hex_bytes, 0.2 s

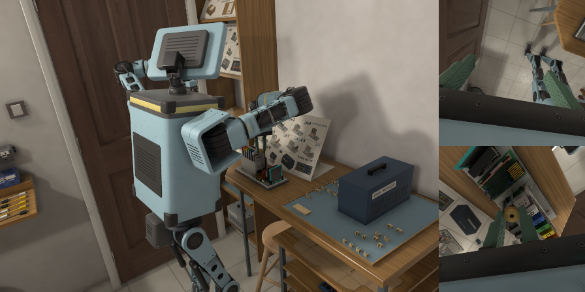R 127 633 1424, 0 100 1, -100 0 -9, 23. L -208 443 1722, 0 100 0, 60 0 -80, 110. Base. Camera 791, -4 39 92, 99 12 0

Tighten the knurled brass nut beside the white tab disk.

803806800802801D34DD4800800800800800800000800800800
